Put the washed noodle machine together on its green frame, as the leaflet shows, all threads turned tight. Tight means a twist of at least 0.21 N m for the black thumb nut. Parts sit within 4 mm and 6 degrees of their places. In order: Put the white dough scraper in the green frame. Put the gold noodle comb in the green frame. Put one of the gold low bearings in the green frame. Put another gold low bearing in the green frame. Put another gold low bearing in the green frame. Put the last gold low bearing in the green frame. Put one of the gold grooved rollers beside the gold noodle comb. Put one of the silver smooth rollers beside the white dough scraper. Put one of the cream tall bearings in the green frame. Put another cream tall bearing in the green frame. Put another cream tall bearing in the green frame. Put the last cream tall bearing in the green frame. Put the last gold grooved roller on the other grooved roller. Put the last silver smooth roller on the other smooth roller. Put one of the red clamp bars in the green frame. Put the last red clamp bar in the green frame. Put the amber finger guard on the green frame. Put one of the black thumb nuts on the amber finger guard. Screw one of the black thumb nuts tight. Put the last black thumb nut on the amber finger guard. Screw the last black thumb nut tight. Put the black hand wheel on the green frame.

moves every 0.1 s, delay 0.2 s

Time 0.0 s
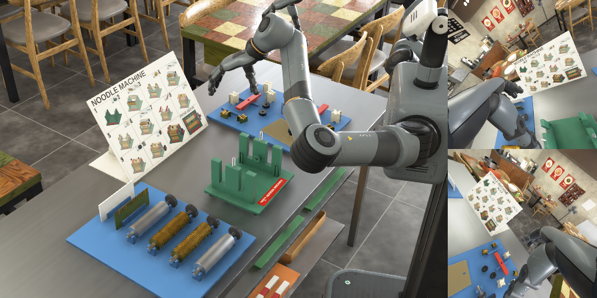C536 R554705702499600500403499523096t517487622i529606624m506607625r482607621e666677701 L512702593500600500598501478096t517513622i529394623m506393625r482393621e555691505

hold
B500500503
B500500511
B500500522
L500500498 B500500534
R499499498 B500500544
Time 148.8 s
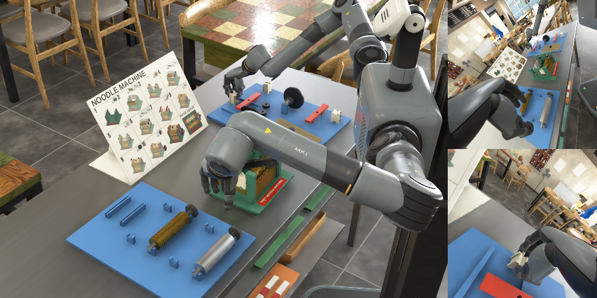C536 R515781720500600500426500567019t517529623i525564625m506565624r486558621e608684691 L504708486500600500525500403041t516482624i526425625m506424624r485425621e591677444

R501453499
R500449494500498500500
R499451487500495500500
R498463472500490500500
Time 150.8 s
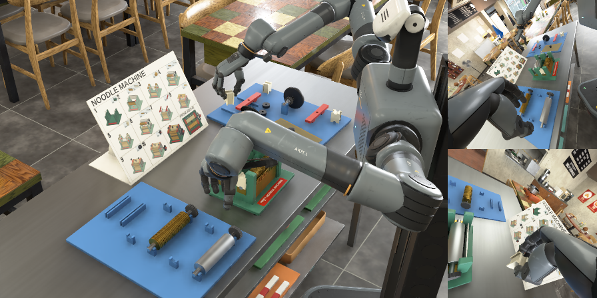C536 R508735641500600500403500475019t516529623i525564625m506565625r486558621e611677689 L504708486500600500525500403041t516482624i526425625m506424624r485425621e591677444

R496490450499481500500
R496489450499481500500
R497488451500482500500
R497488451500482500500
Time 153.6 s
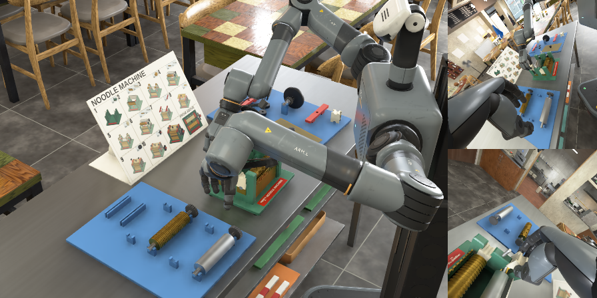C536 R502754584498600501445500417019t517529623i525564625m506565625r486558621e567675671 L504708486500600500525500403041t516482624i526425625m506424624r485425621e591677444

R500512499
R499511499t501512497r500499500e497505499
R499512499e496503497
R499510499501500499500e496503497
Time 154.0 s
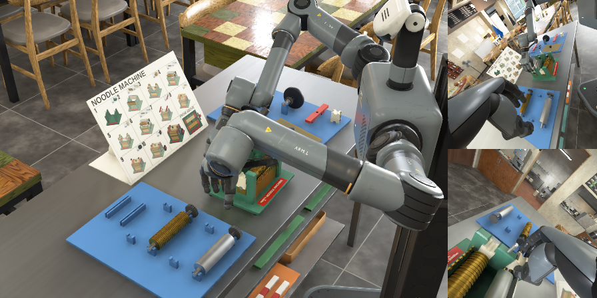C536 R503761584495600497445495417019t517528623i525563625m506564625r486560621e566680673 L504708486500600500525500403041t516482624i526425625m506424624r485425621e591677444

R499509499503500498500t501512497i500494498r500497499e494502495
R499508500503500498500
R500507500503500498500
R500505500
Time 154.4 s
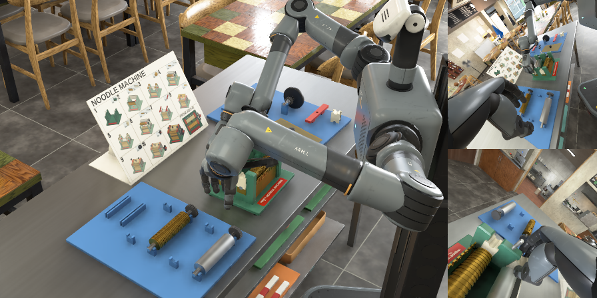C536 R502765584497600500445499417019t517528623i525563624m506564625r486559621e564681671 L504708486500600500525500403041t516482624i526425625m506424624r485425621e591677444

hold
hold
hold
Rt500509498i500496499m500498499r500498499
Rt500503500i500499500m500499500r500499500
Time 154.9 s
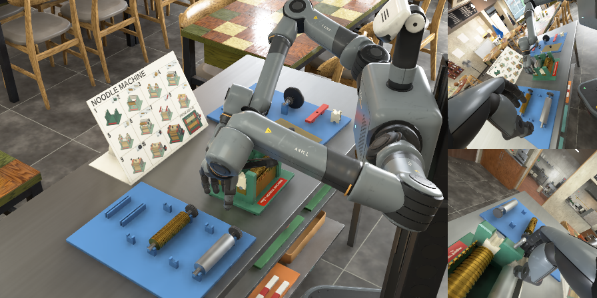C536 R503767584499600502445501417020t516528623i525564625m506564624r486559621e563681670 L504708486500600500525500403041t516482624i526425625m506424624r485425621e591677444

Rt500499500i500501500m500501500r500501500
Rt500499500i500501500m500501500r500502500
Rt500498500i500502500m500502500r500502500
Rt500498500i500503500m500503500r500503500
Rt500496500i500504500m500504500r500504500
Rt500496500
Rt500496500
hold
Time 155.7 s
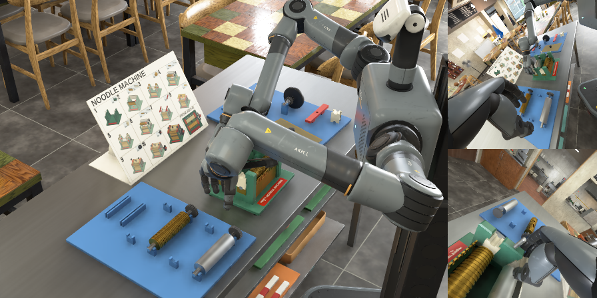C536 R502767584499600502445501417027t516524623i525568625m506568625r486563621e563681670 L504708486500600500525500403041t516482624i526425625m506424624r485425621e591677444

R500498500
R500489500
R500479500t500501500i500501500m500501500r500503500
R500474500r499506500
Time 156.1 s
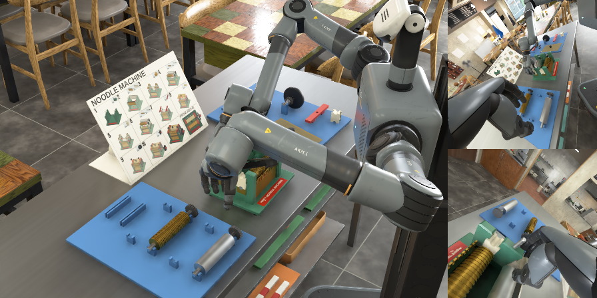C536 R502766584499600502445501417031t516521623i526569625m506569625r486565621e563681670 L504708486500600500525500403041t516482624i526425625m506424624r485425621e591677444

R500471500i500501500m500501500
R500463500t500501500m500501500e509482500
R500455501501500500500e512479501
R500451505501501500500e515481503
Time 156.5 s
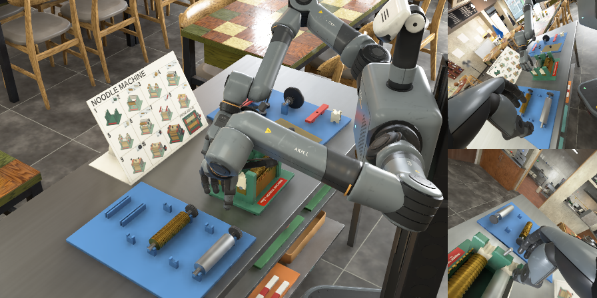C536 R502754584499600502445501417031t516522623i526570625m506570625r485570621e566675671 L504708486500600500525500403041t516482624i526425625m506424624r485425621e591677444

R500454512500503500500e519486507
R500471529500507500500e524494514
R499492546500511499500t500499500i500501500m500501500r500501500e530501520
R498505554500513499500
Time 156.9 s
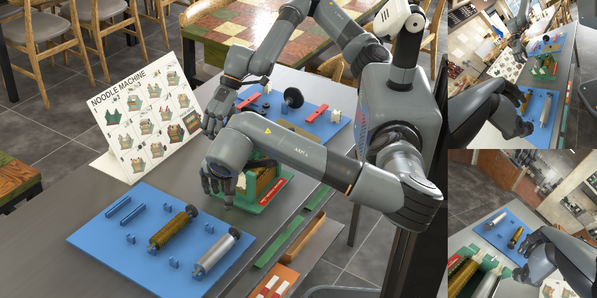C536 R502734588498600502442500419031t517523623i526570625m506571625r485571621e573667673 L504708485500600500525500403041t516482624i526425625m506424624r485425621e591677444

R498508554500514500500i500501500
R499509553500514500500
R499509552500514500500
R499510552500514500500
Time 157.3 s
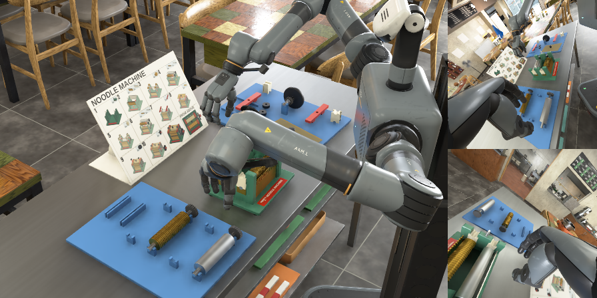C536 R502735612499600502427500432033t516522623i526571625m506572625r485571621e587670682 L504708486500600500525500403041t516482624i526425625m506424624r485425621e591677444

R499510553500513500500
R501510554500513499500
R503509553500514499500
R505509552501514500500
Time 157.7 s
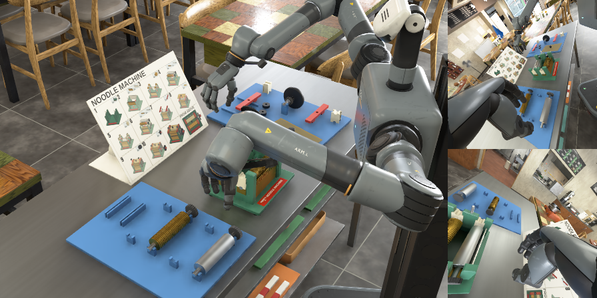C536 R502740635499600501414500449033t516522623i526571625m506572625r485572621e600674687 L504708486500600500525500403041t516482624i526425625m506424624r485425621e591677444

R508510552501514500500
R510510552500514500500
R512509552500514500500
R514509551500514500500
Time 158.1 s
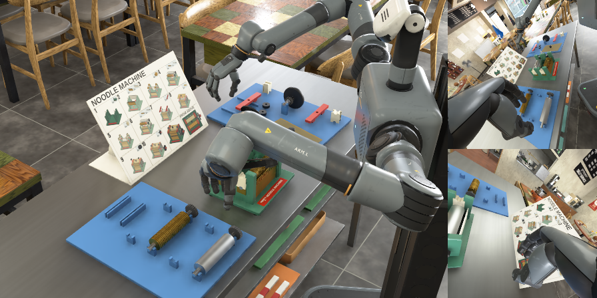C536 R505744659500600501405501468033t516522623i526571625m506572625r485572621e611677689 L504708486500600500525500403041t516482624i526425625m506424624r485425621e591677444

R516510550500514500500
R519510549500514500500e523507499
R521509548500514500500e523507498
R523509548500514500500
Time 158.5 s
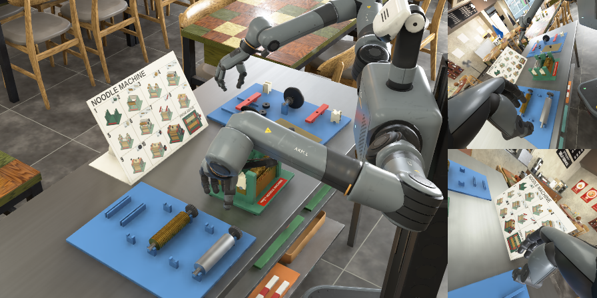C536 R512749682501600501401501490033t516522623i526571625m506572625r485572621e621679689 L504708486500600500525500403041t516482624i526425625m506424624r485425621e591677444

R526511547500514500500
R527510546501514500500
R527509545501514500500
R528509545500514500500
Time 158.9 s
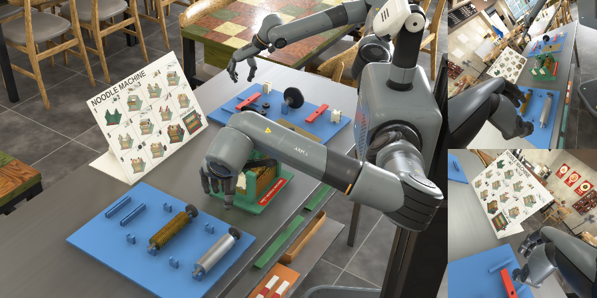C536 R523753702500600500401500511033t516522623i526571625m506572625r485572621e631681688 L504708486500600500525500403041t516482624i526425625m506424624r485425621e591677444

R529509545500514500500
R529509545500513500500e512503496
R528511544500513500500e507504498
R526516542500513500500e501502500
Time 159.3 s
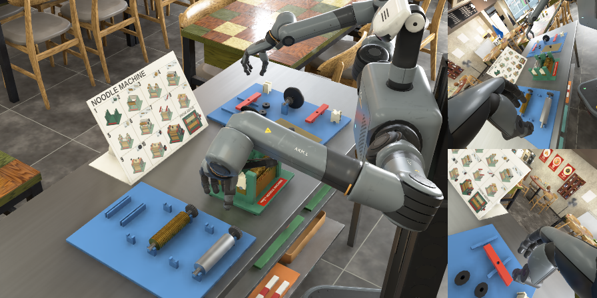C536 R536757722500600500405500532033t516522623i526571625m506572625r485572621e638681686 L504708486500600500525500403041t516482624i526425625m506424624r485425621e591677444

R523521537500511500500
R515523523500507500500
R507522510
R502513503501501500500
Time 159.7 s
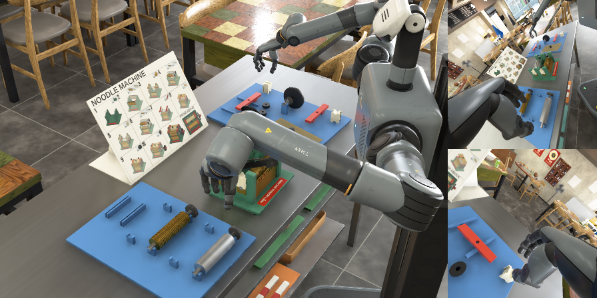C536 R547765739500600500412500548033t516522623i526571625m506572625r485572621e639682685 L504708486500600500525500403041t516482624i526425625m506424624r485425621e591677444

hold
hold
hold
hold
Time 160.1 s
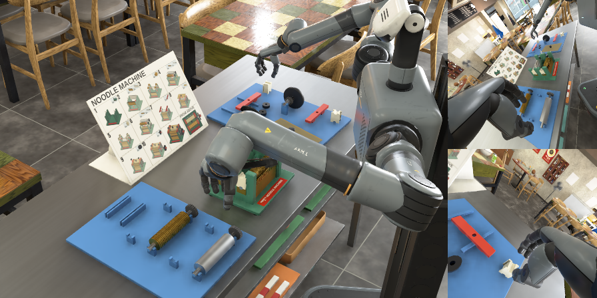C536 R548769741500600500413500550033t516522623i526571625m506572625r485572621e637682686 L504708486500600500525500403041t516482624i526425625m506424624r485425621e591677444

hold
R501510500
R502519500500501500500
R501522500
R501521500e485497504
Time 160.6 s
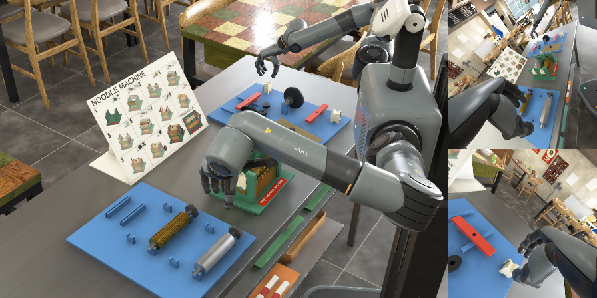C536 R548771741500600500413500550033t516522623i526571625m506572625r485572621e636682686 L504708486500600500525500403041t516482624i526425625m506424624r485425621e591677444

R500517500e487497503
R500514500t500503500i500497500m500497500r500497500e488499503
R500507500t500508500i500495500m500491500r500495500
R501502500t500510500i500495500m500495500r500495500
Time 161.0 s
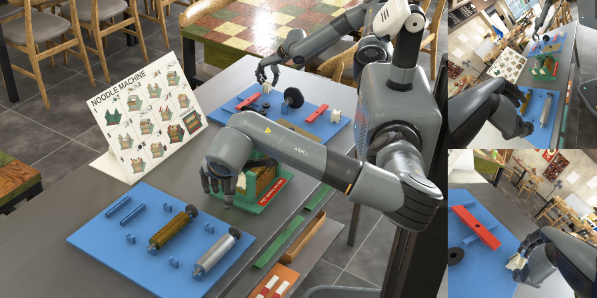C536 R548780741500600500414500550033t516522623i526571625m506572625r485572621e630681688 L504708486500600500525500403041t516482624i526425625m506424624r485425621e591677444

Rt500504500i499495500m500494500r500495500
Rt500498500i499495500m500499500r500495500
Rt501502499i500498499m500498499r501494500
Rt501509498i500497499m500498499
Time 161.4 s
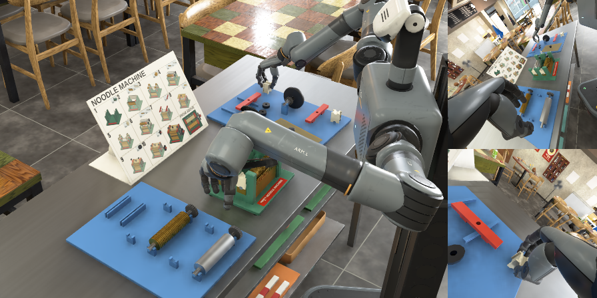C536 R548782741500600500414500550021t516529624i525567625m506566625r486566621e629681688 L504708486500600500525500403041t516482624i526425625m506424624r485425621e591677444

R500500500t502515496i500496498m500496498
R500498500i500494499
R500488500t501512497i499493498r500499500
R500476500m500495498
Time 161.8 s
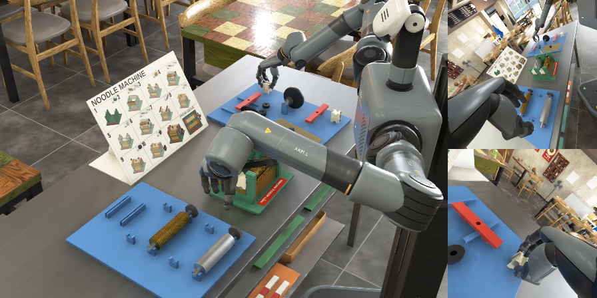C536 R548782741500600500414500550019t517529623i525565625m506565625r486560621e629681688 L504708486500600500525500403041t516482624i526425625m506424624r485425621e591677444

R500462499
R500453498500499500500
R500452492499493500500e524501491
R499457485499485499500e522505492
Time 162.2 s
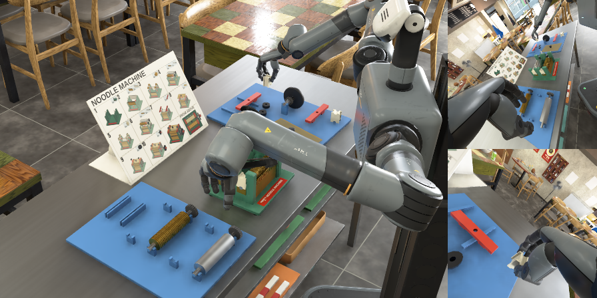C536 R548772741500600500414500550019t516530623i525565625m506565624r486560621e634679686 L504708486500600500525500403041t516482624i526425625m506424624r485425621e591677444

R498471479500478499500
R499484475500474500500
R498491473499472500500
R498494473499472500500
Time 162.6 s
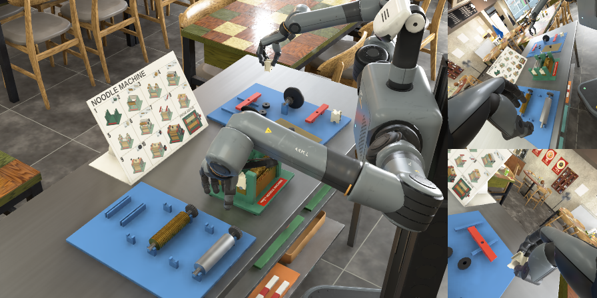C536 R548754735500600500405500532019t516530623i525565625m506565624r486559621e643680683 L504708486500600500525500403041t516482624i526425625m506424624r485425621e591677444

R499495473499472500500
R499496473499472499500
R499496473500472499500e495508504
R499495473500472500500
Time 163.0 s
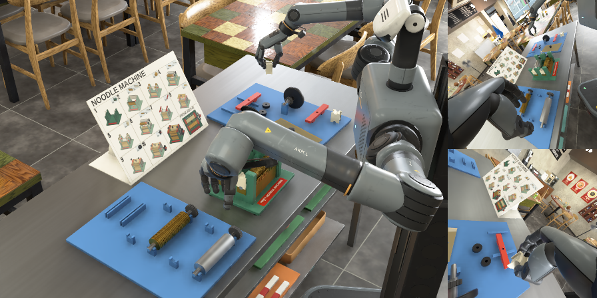C536 R547751723500600500400500491019t516530623i525565624m506565624r486559621e645684683 L504708486500600500525500403041t516482624i526425625m506424624r485425621e591677444

R499495473499473500500
R498495473499473499500
R498496473500472499500
R499496473500472499500
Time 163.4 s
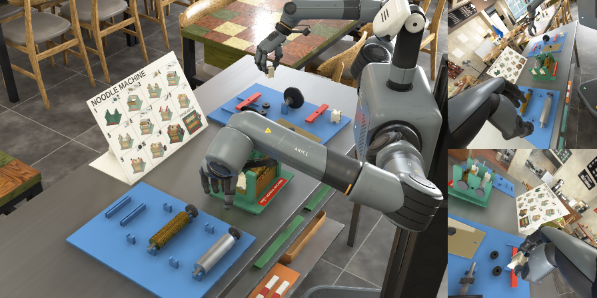C536 R547749711500600500413500451019t516530623i525565624m506565624r486559621e643686685 L504708486500600500525500403041t516482624i526425625m506424624r485425621e591677444

R499495473499472499500
R499495473499473500500
R499496473500473500500
R498495473500473499500
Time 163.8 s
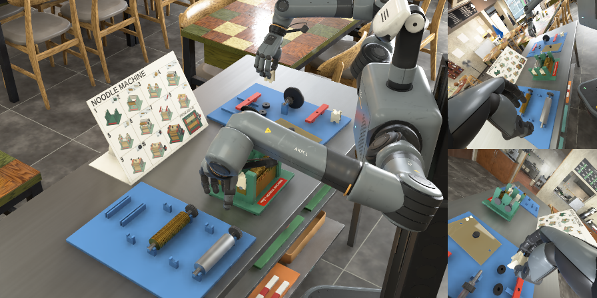C536 R546747699500600501441501419019t516530623i525565624m506565624r486559621e637685687 L504708486500600500525500403041t516482624i526425625m506424624r485425621e591677444

R498495473500473499500
R499495473499473499500
R499495473499473499500
R499496473500473500500
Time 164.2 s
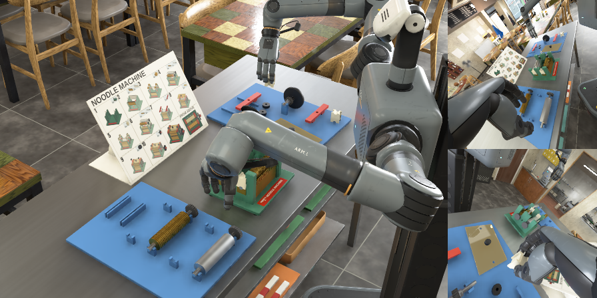C536 R545745687500600501479501402019t516530623i525565624m506565624r486559621e629682688 L504708486500600500525500403041t516482624i526425625m506424624r485425621e591677444

R499496474500472500500
R499495474500473500500
R498495473500473500500
R498495473500473499500
